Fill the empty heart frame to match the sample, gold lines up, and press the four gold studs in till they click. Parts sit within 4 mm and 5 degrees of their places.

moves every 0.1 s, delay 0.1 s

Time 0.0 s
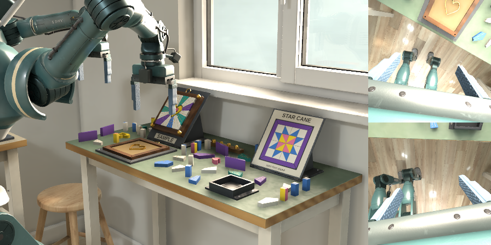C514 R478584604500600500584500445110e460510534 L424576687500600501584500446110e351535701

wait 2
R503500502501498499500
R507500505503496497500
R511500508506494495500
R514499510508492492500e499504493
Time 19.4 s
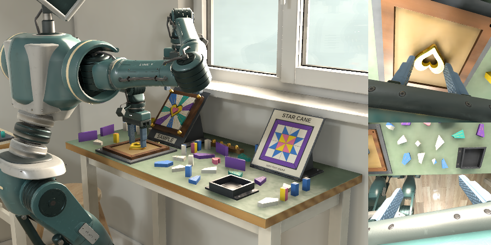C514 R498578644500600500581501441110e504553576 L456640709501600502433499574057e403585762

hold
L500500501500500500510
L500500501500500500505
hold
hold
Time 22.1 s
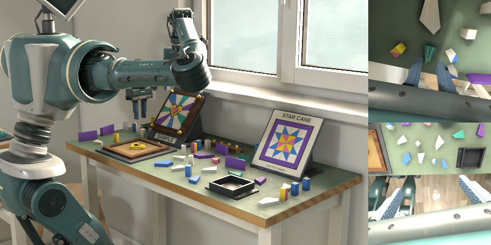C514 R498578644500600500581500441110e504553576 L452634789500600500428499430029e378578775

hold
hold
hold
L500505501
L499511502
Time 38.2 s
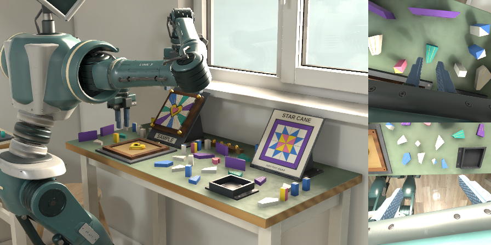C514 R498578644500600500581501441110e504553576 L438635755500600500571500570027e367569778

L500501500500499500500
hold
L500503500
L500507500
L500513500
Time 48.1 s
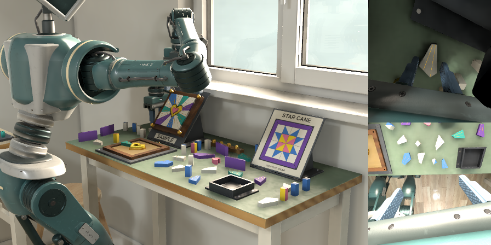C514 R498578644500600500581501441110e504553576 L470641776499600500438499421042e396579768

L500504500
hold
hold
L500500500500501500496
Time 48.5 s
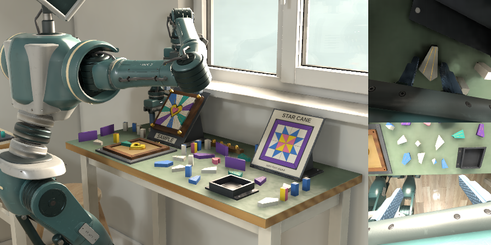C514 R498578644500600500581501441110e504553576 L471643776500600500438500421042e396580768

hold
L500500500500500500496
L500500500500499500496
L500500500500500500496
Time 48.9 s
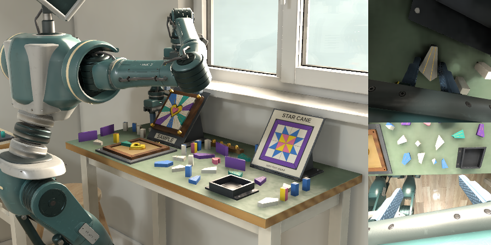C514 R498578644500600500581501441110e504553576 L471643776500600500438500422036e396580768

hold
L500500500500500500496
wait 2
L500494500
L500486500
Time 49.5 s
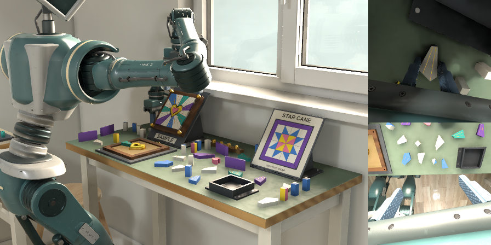C514 R498578644500600500581501441110e504553576 L471643776500600500438500422034e396580768

L499478499500502499500
L496473498500506500500
L490475494500515500500
L484480490500524500500
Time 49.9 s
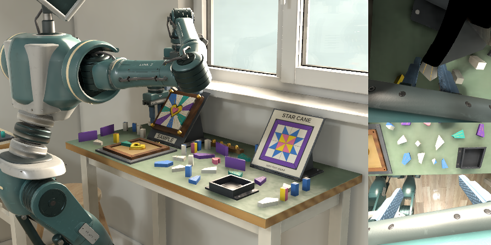C514 R498578644500600500581501441110e504553576 L470635776500600500435500424034e395576769

L478489485500534500500
L475496481500541501500
L475500477500545501500
L477500474500545500500
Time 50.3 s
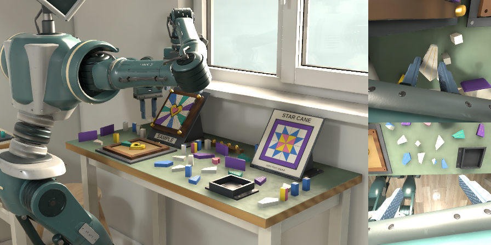C514 R498578644500600500581501441110e504553576 L461629770500600500407500463034e386574774

L480501472500545500500e485496505
L483501470500546500500
L487500469500546500500
L490499467500545500500
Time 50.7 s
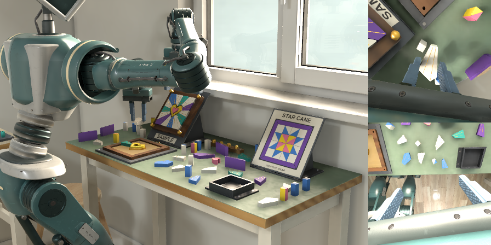C514 R498578644500600500581501441110e504553576 L452629758500600501405500531034e379573776

L494499466500545500500
L498500466500546500500
L501500466500546499500
L502500465500545499500
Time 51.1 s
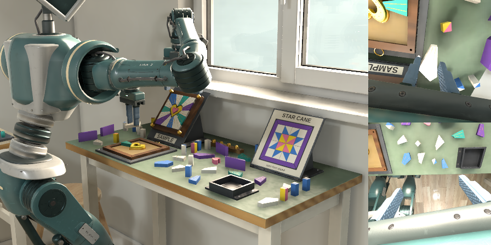C514 R498578644500600500581501441110e504553576 L449629743501600501446499584034e381573775

L503500465500545499500e518496495
L505500466500545499500
L505500466500546499500
L505500466500546499500
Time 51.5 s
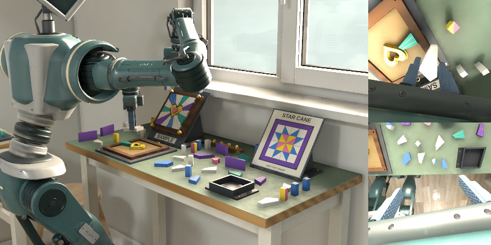C514 R498578644500600500581500441110e504553576 L451629728503600501511499599034e389572773

L505500466499545500500
L505500465499545500500
L505499465499545499500
L503500465499546499500
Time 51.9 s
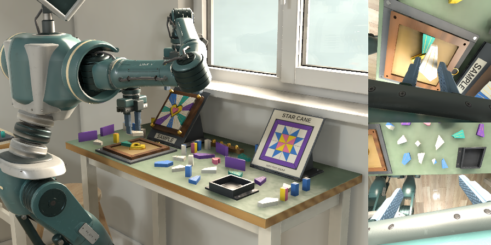C514 R498578644500600500581500441110e504553576 L453629713502600499572499570034e399572768

L501500466499545499500
L499501468499542499500
L498507474500534500500
L498514481500525500500
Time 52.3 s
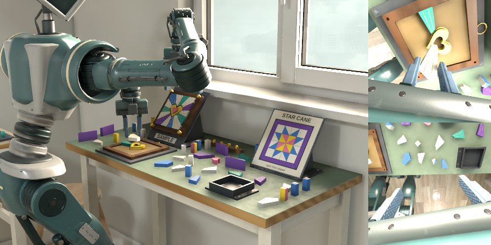C514 R498578644500600500581500441110e504553576 L453629700502600496598499518034e409571762

L498515489499514500500
L499513496499506500500
L500508499500502500500
hold
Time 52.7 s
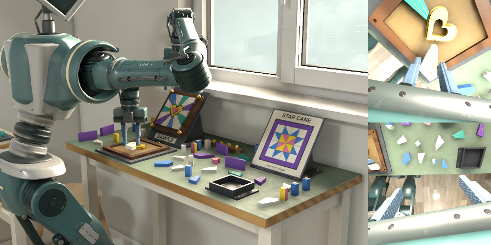C514 R498578644500600500581500441110e504553576 L453635693501600496599499485034e412574759

hold
hold
L500502500500500499500
L500505500
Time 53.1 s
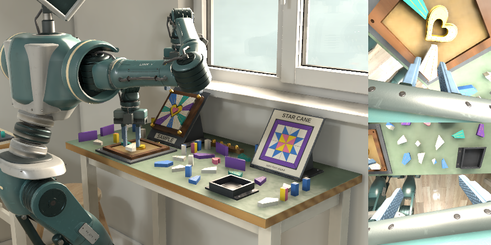C514 R498578644500600500581501441110e504553576 L453636693501600496599499485034e412574758

L500506500
L500505501
L500503501
hold
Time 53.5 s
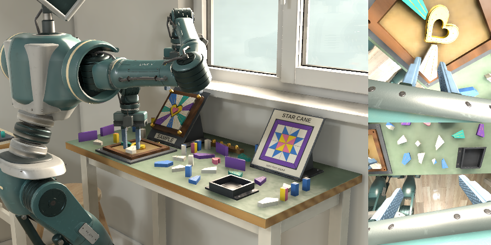C514 R498578644500600500581501441110e504553576 L453638693501600496599498485034e412575758

L500500502
L501500503
L501501502
L500502501501500500500
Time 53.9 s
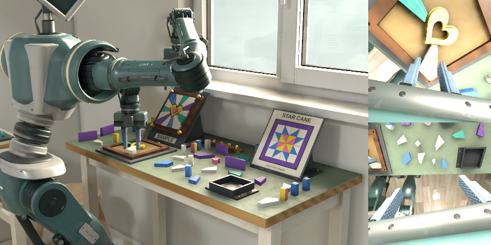C514 R498578644500600500581501441110e504553576 L453639694501600496599498485034e411575759

L499502500502500500500
L499502500502500500500
L500502499503500499500
L500503499504500499500
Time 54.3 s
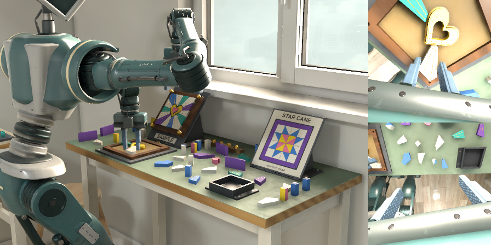C514 R498578644500600500581501441110e504553576 L453639694501600498599498485034e412575758

hold
hold
L500500500500500500506
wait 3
L500500500500500500510
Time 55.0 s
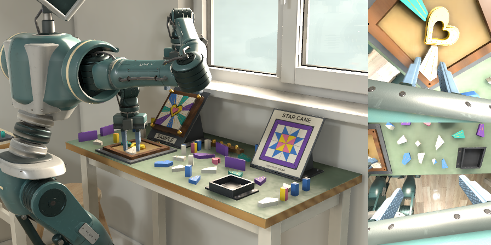C514 R498578644500600500581501441110e504553576 L453640694502600502599498485034e413575757

L500500500500500500505
hold
hold
hold
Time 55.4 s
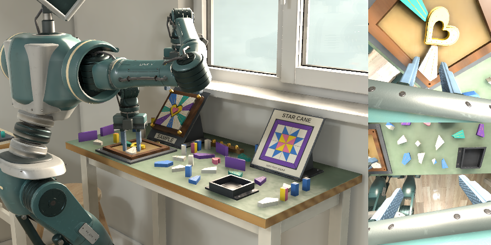C514 R498578644500600500581501441110e504553576 L453640694502600502599498485039e413575757

hold
L498493502500498500500
L494486506500495500500
L485480516500488500500
L474480527500479501496
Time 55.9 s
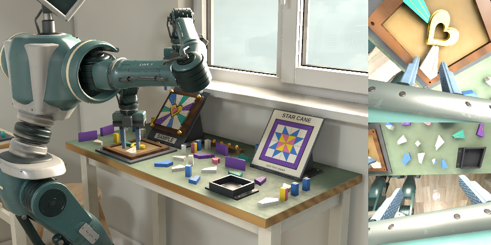C514 R498578644500600500581501441110e504553576 L452638694502600501599498487039e412574758

L464486538499471501500
L457494546499465501496
L455499549499463501500
L455501547499463501500e428493523
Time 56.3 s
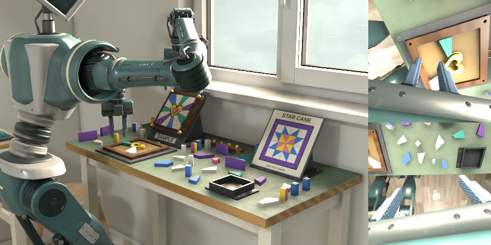C514 R498578644500600500581501441110e504553576 L437631710501600501596498529031e393571771

L460503541500467501500e433494515
L468505534500473501500e443497507
L480508522500483501500
L489510511500492501500
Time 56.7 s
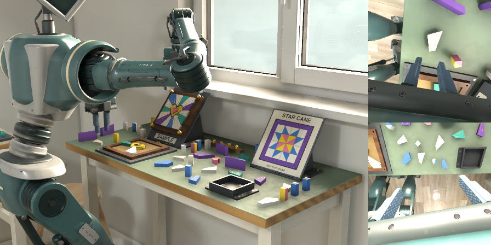C514 R498578644500600500581501441110e504553576 L420632728501600500571499571031e364569779

hold
L499502501
L500500500500500500500
hold
L500501500
L501505501
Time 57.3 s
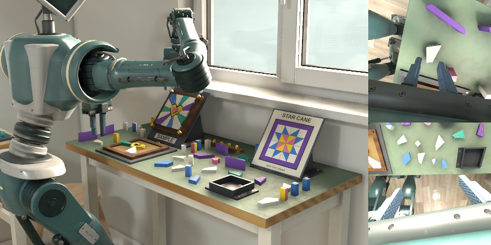C514 R498578644500600500581501441110e504553576 L417635731500600500565500576031e359570778

L501510502
L500515501
L500517500500499500500
L500514500
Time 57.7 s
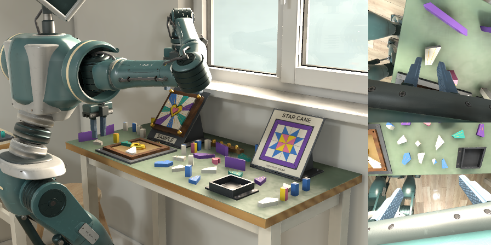C514 R498578644500600500581501441110e504553576 L417639732500600500565500576031e359572778

L500509500
L500505500
hold
hold
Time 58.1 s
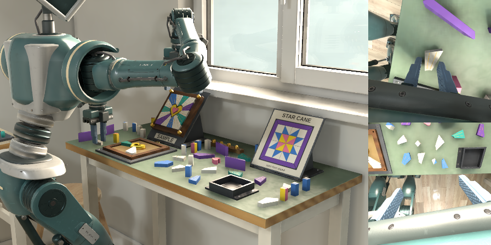C514 R498578644500600500581501441110e504553576 L417643732500600500565500576031e360574778

L500500500500500500496
hold
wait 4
L500500500500500500496
L500500500500500500496
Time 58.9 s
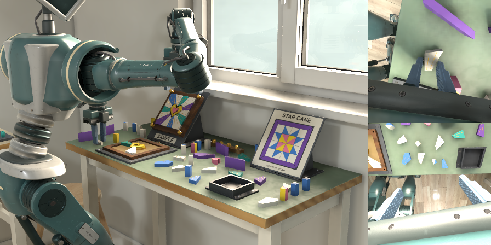C514 R498578644500600500581501441110e504553576 L417643732500600500565500576027e360574778

L500500500500500500496
hold
L500500500500500500496
hold
hold
L500500500500500500506
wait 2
L500492500
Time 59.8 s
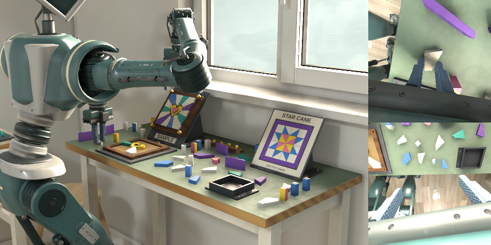C514 R498578644500600500581501441110e504553576 L417643732500600500565500576022e360574778

L501484500
L503476497501502500500
L508472493501505501500
L521475486501511502500
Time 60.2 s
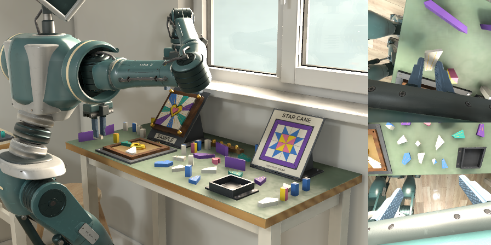C514 R498578644500600500581500441110e504553576 L418635731500600501566500575022e360572778

L535483480502517502500e555492496
L549492481503521502500
L557498485503523502500
L552506488503521501500
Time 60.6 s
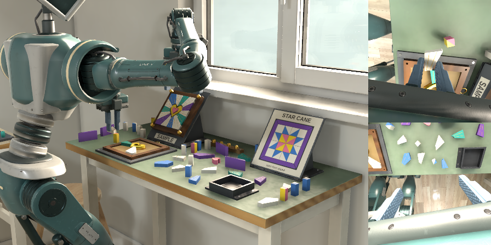C514 R498578644500600500581500441110e504553576 L432629724497600504581500559022e381568776

L539513491502516500500
L523516495501509500500
L510515499501504500500
L503509500
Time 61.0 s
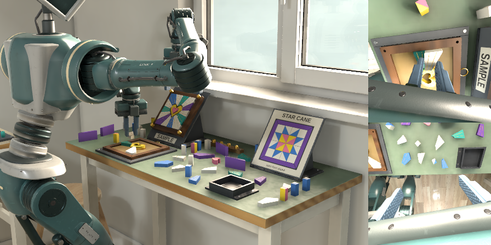C514 R498578644500600500581500441110e504553576 L450634720496600508593500537023e399570769

L500503500
hold
hold
L500503501
L500505501
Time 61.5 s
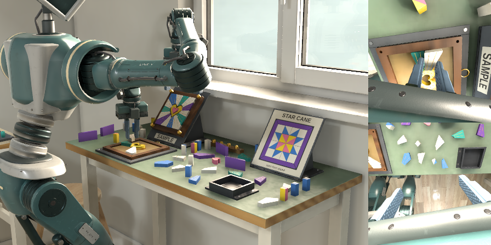C514 R498578644500600500581501441110e504553576 L450636720497600508593500536023e399571768

L500506500
L500506499
L500505498
L501503498
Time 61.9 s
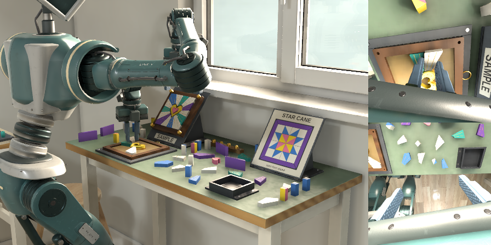C514 R498578644500600500581501441110e504553576 L450638720497600508593500537023e399572768

L501501498
L501500498
L501500499498500499500
L500500500496500498500
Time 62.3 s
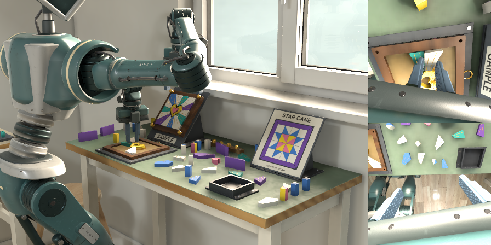C514 R498578644500600500581501441110e504553576 L451639719497600508593500537023e400573767

L500501500495500498500
L500501500495500498500
hold
hold
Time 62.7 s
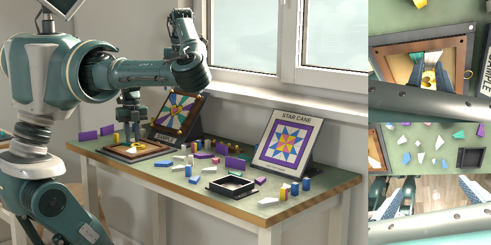C514 R498578644500600500581501441110e504553576 L451639719500600501593500536022e397574769

hold
hold
L500500500500500500510
L500500500500500500505
hold
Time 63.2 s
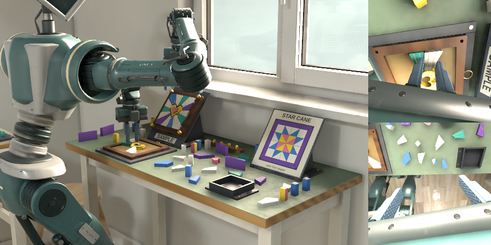C514 R498578644500600500581501441110e504553576 L451639719500600501593500536027e396574769

hold
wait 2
R502506505500503500460 L499494501
R505514511500507499460 L496487503500498500500
R509524521500513499460 L487477510500495500500
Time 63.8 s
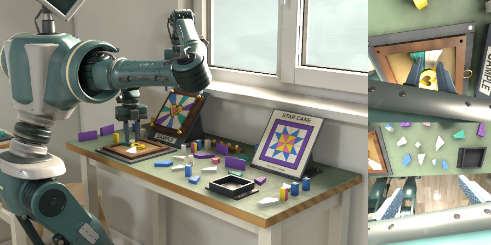C514 R499579645500600500580500440108e504553576 L450638719500600501593500536027e396573770

R513533530500519500460 L477469518500491500500
R515542536500523500460 L464464526499486500500
R517549540500525500460 L455462533500482501500
R518553542500526499464 L450463536500480501500
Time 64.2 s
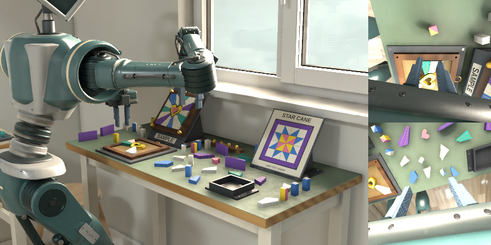C514 R505595659500600500558500418068e509556585 L438624728500600500586500552027e384567775

R518554542501526499500e511515535 L449467537500480501500e428479508
R518554541501527499500 L448474538500480500500
R517550540501526499500 L448483537500480500500
R515545534501521499500 L448492537499480501500
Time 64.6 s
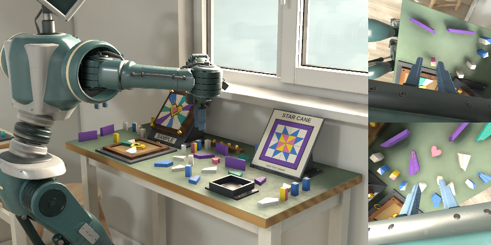C514 R513618677500600499522499402036e514563601 L416611745501600500567499575027e353559779

R512539526501516499500 L449498538499479501500
R507528516501510499500 L449500538500479501500
R503518508500505499500 L449500537501480501500
R501508502500502500500 L452500535500481500500
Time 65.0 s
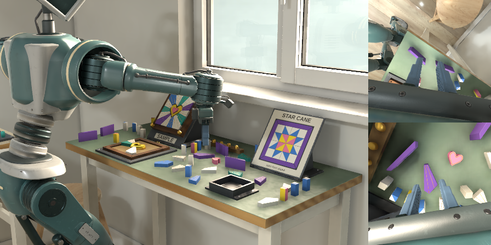C514 R517633686500600499501499400036e515570612 L394610761500600500540500591027e322558769

R501502501 L458500532500483500500
L470500523501488501500
L481500514501493501500
L491500506500497500500
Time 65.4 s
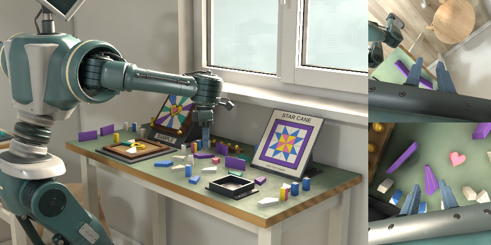C514 R518634687500600499500499400036e515571613 L378610773500600500520500598027e306557756

L497500502500499500500
hold
hold
R500505499500501500500
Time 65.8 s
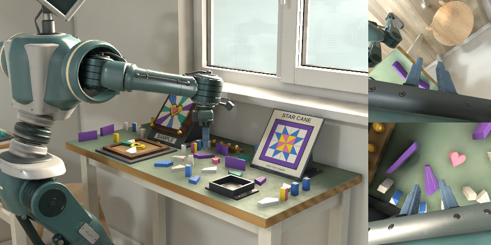C514 R518634687500600499500499400036e515571613 L377610774500600500518500598027e304557754

R500511499
R500517499
R500518500
R500515500501500500500
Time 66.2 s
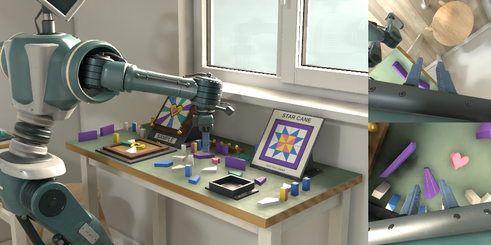C514 R518639687500600499499499400036e515572613 L377610774500600500518500598027e304557754

R500510499
R500505499
hold
hold
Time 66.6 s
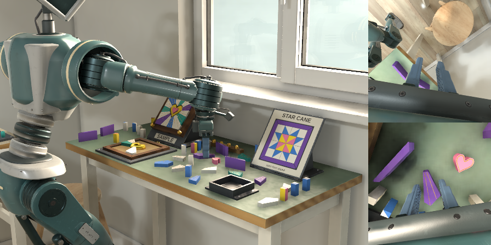C514 R518643686500600500499500400036e514574613 L377610774500600500518500598027e304557754

R500500500500500500496
hold
R500500500500500500496
R500500500500500500496
R500500500500500500496
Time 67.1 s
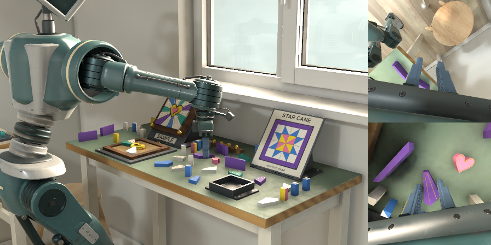C514 R518643686500600500499500400030e514574613 L377610774500600500518500598027e304557754

R500500500500500500496
hold
R500500500500500500496
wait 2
R500494500
R500486500
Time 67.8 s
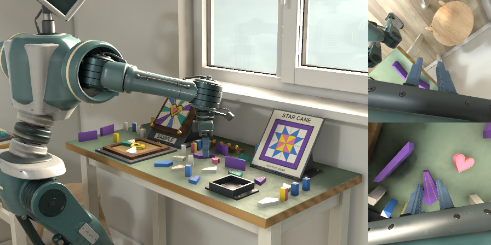C514 R518643686500600500499500400027e514574613 L377610774500600500518500598027e304557754

R498478500
R493474499
R481474497
R468478496
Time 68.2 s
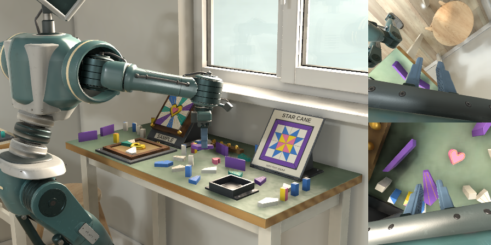C514 R516633686500600500499500400027e515571612 L377610774500600500518500598027e304557754

R455487498500499501500e501494503
R446495502
R441499508499499502500
R441500514500499502500
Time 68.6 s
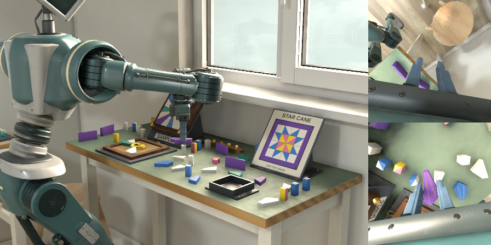C514 R498628686500600500500500400027e515569613 L377610774500600500518500598027e304557754

R442500520
R443500523500499501500
R445500524500499502500
R446500525
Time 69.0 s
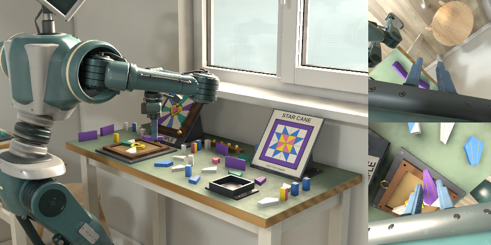C514 R473628694498600500501500400027e514573631 L377609774500600500518500598027e304557754

R446501524501499501500
R448502522501499501500
R458507516500499501500
R469513511500499501500
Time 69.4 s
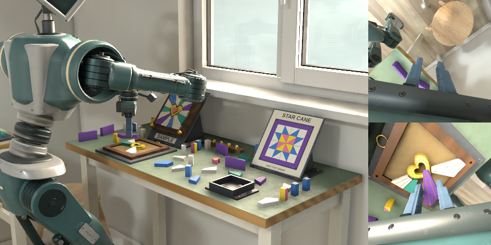C514 R447629705496600500503500400027e505577652 L377610774500600500518500598027e304557754

R483515506
R493513502
R498508500
hold
